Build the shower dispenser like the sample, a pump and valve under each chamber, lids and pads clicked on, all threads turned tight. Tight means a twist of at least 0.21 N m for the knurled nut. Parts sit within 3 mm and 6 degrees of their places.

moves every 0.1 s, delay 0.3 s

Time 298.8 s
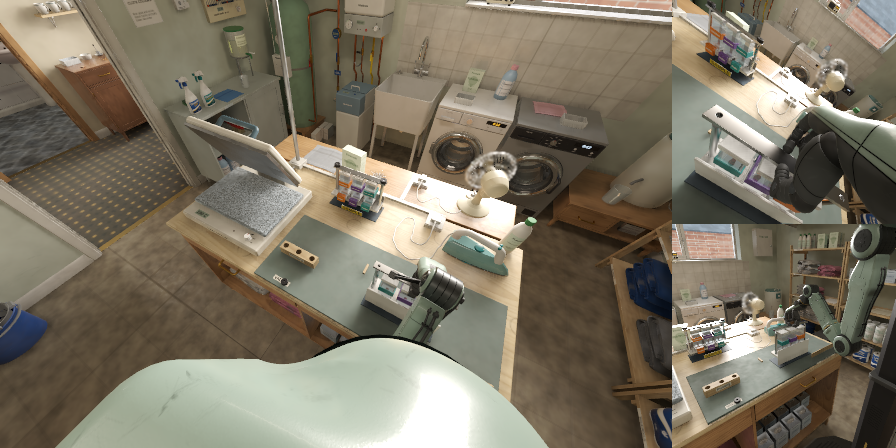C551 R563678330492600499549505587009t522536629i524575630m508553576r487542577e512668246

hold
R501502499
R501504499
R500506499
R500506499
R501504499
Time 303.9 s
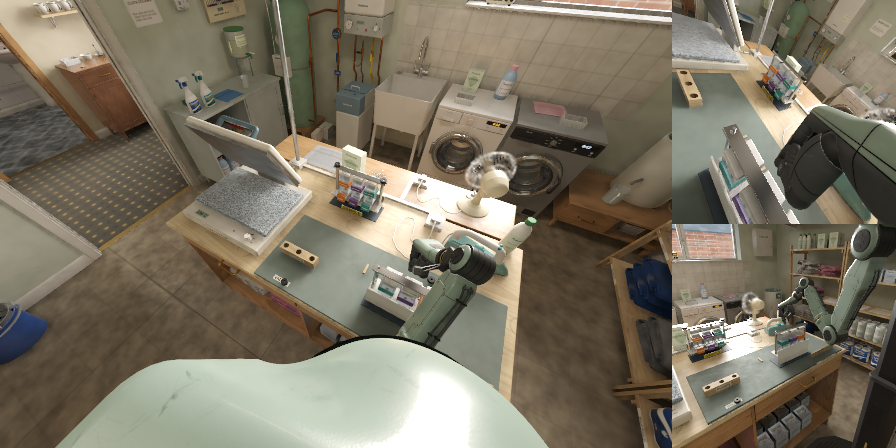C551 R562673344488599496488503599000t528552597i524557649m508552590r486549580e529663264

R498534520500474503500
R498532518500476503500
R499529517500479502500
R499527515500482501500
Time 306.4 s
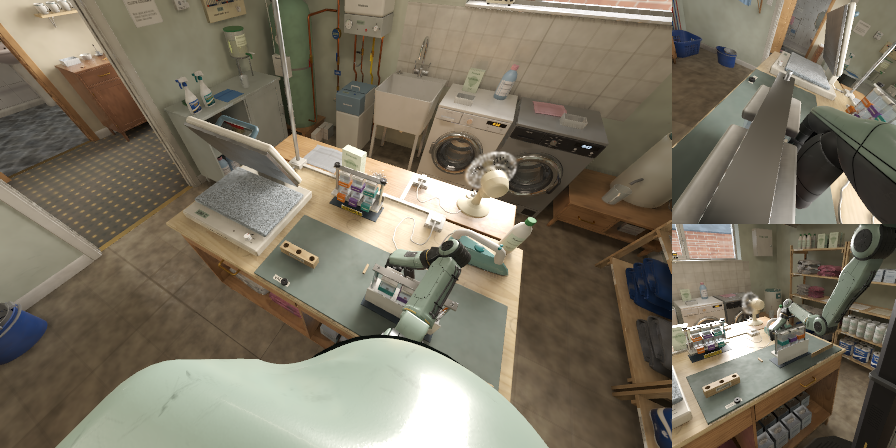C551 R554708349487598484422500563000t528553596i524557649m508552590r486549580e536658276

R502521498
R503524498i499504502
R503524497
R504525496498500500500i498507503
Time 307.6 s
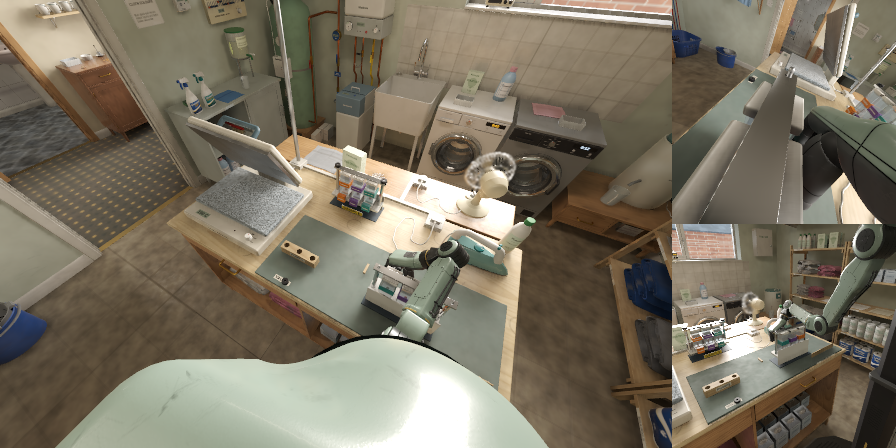C550 R555709352486598485422499563000t527551597i524553647m508552590r486549580e538658279

R501495500i498509503
R500491500i498509502
R499489500i499502500
R499493499i501497499
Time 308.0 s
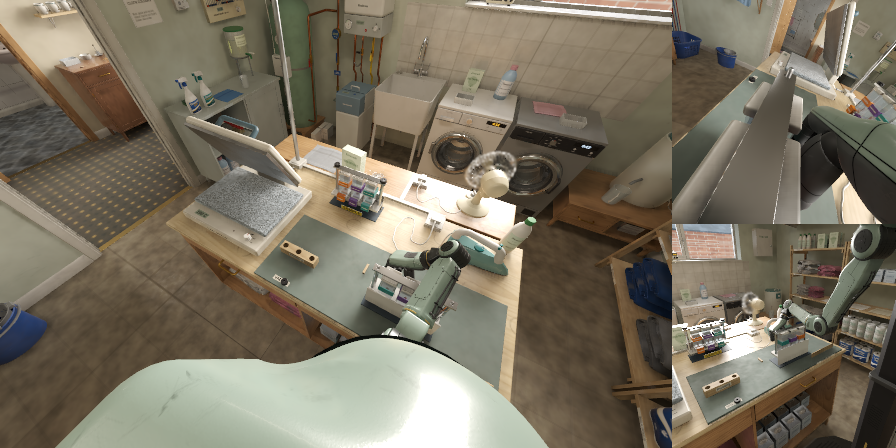C551 R554707349486598484422500563000t528553597i523561650m508552590r486549580e536658276

hold
Ri500499500
hold
hold
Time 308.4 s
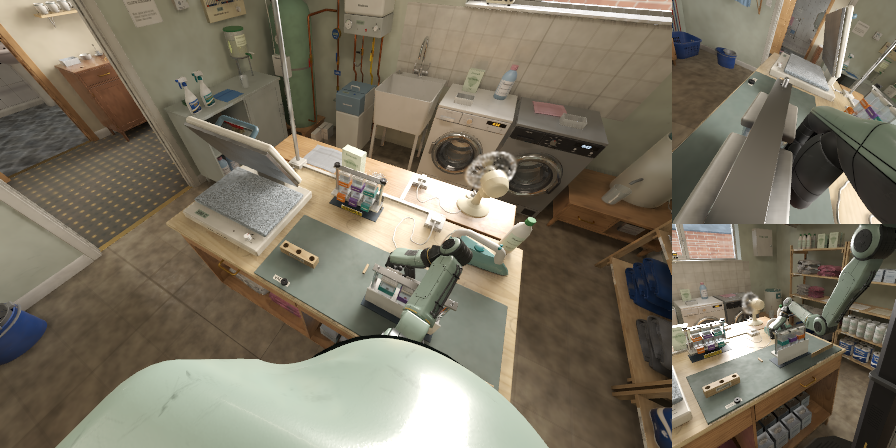C551 R554704349487598484422500563000t528553596i523558649m508552590r486549580e536658276

R500500500
R505497501501501500500
R512493503501502499500
R521494505502503498500
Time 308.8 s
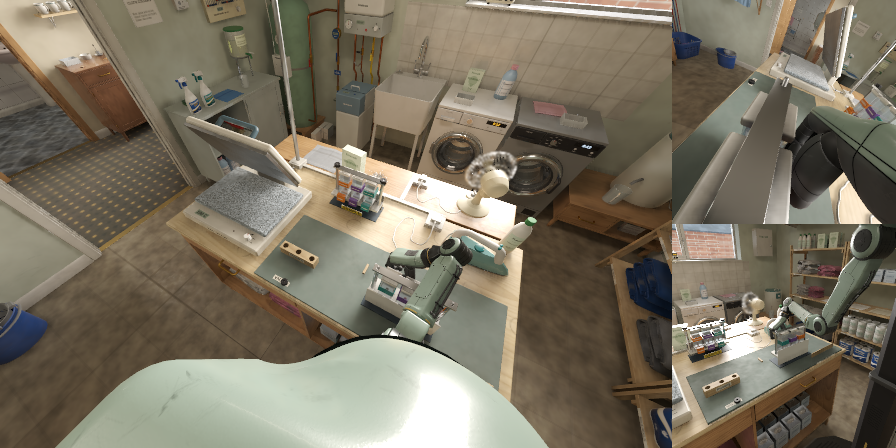C551 R554705349486598484422500563000t528553596i523558649m508552590r486549580e536658276

R529501506503505497500
R536509508503506497500
R541515510504507496500
R546519511504508495500
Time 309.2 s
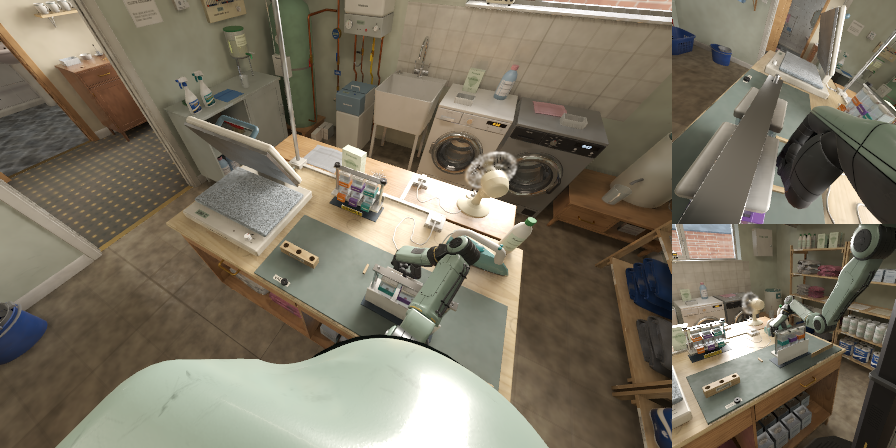C551 R563703351488598487426500567000t528553596i523558649m508552590r486549580e540656277

R548521511505508495500
R546521510505507495500
R540522509504507495500
R532521508503506495500
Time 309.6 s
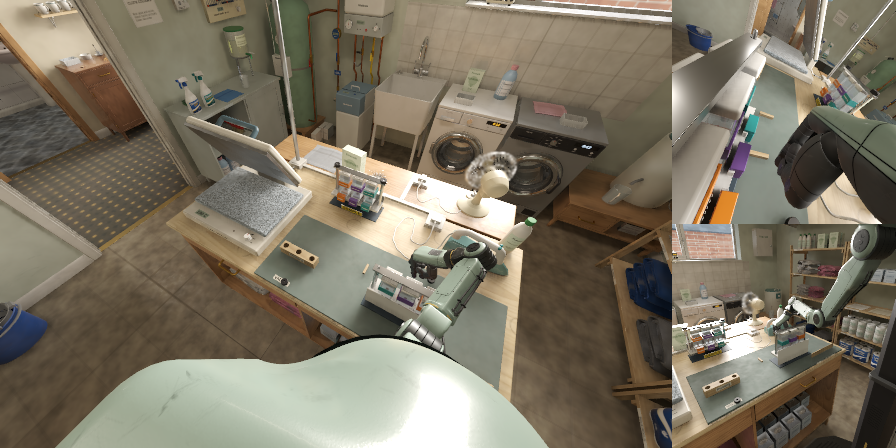C551 R580709356492599493433500574000t528553596i523558649m508552590r486549580e547652280

R524520506502504496500
R518518505502503497500
R512514503502502497500
R507508502
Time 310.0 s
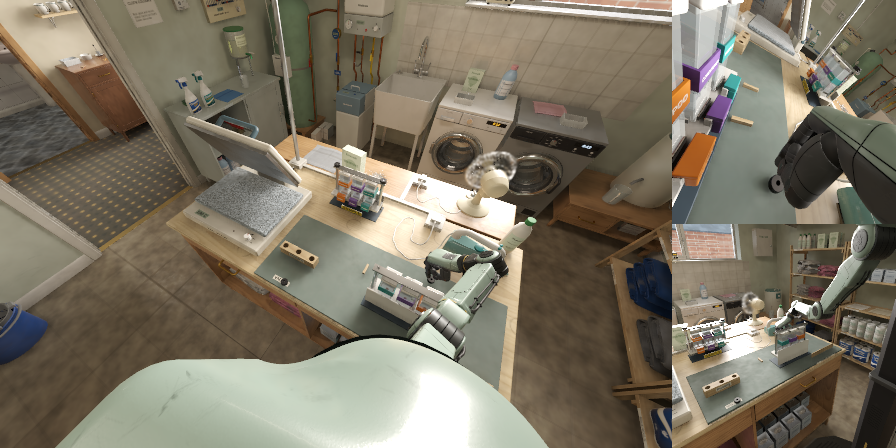C551 R597720360497600498440500580000t528553596i523558649m508552590r486549580e558643285

hold
R500500500
hold
hold
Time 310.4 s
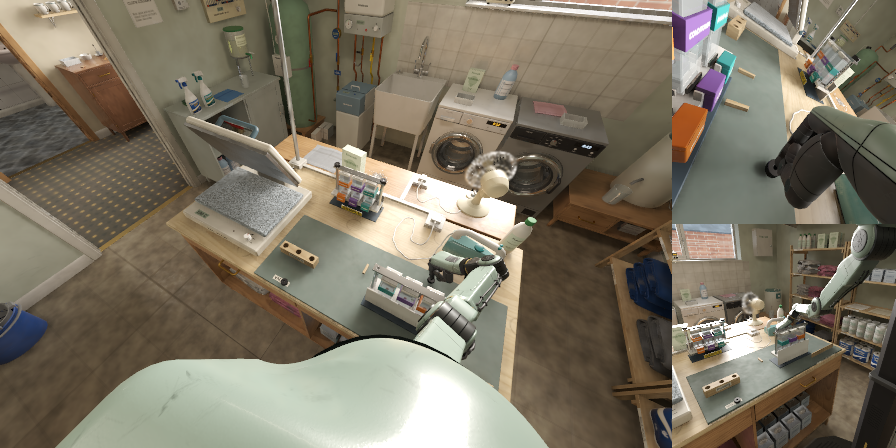C551 R601724361499600500442500581000t528553596i523558649m508552590r486549580e561640286

hold
Rt499500502i500503501
Rt498498521i499520505m500501513
Rt496478545i501539505m499515539
Rt494451548i503555500m499551555
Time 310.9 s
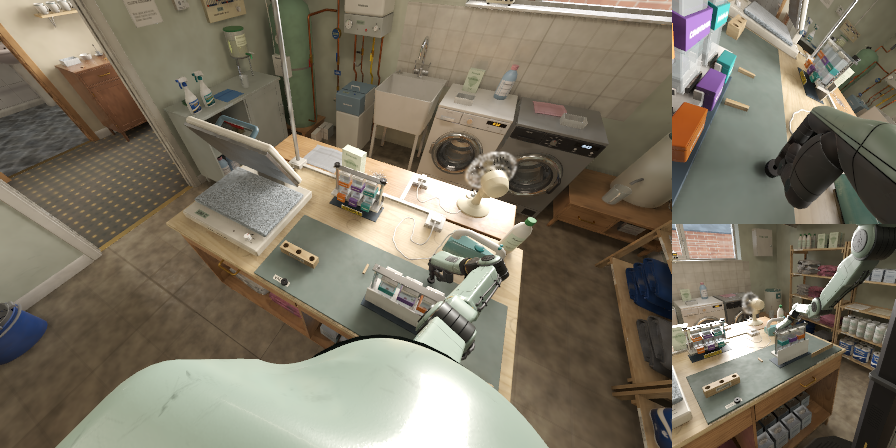C551 R601724361500600500442500581000t527553597i523559649m508552590r486549580e561640286

Rt494440528i506547496m501567543
Ri507530495m502553518
Rt499479498m501528502
Rt500492498
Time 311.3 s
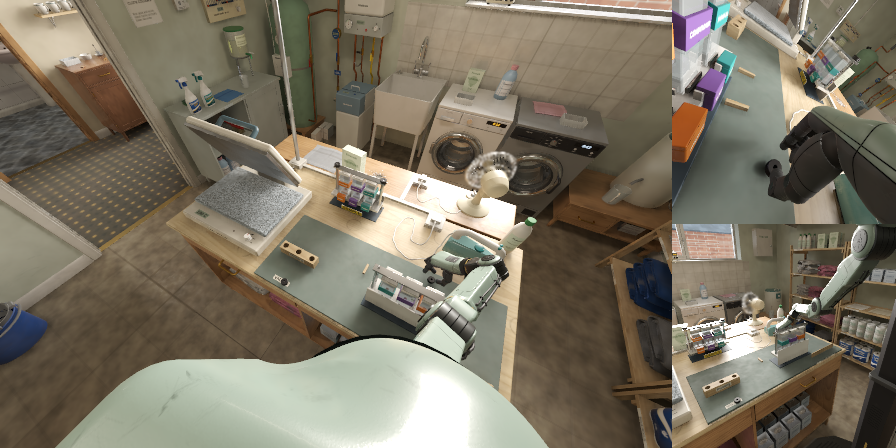C551 R601724361500600500442500581078t521508650i526613652m507598648r486549580e561640286

hold
hold
Rt500508501i500494501m500497500
Rt500511502i500491501m500493500
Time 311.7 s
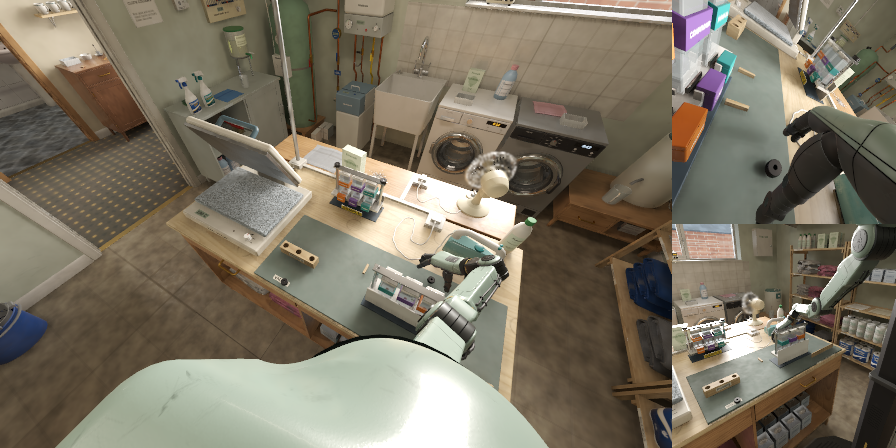C551 R601724361500600500442500581115t520487647i531625649m508626650r486549580e561640286

Rt500511501i500489501m500490500
Rt500510500i500490500m500489500
Rt500509500i500490500m500489500
Rt500509500i500491500m500490500
Rt500510500i500491500m500490500
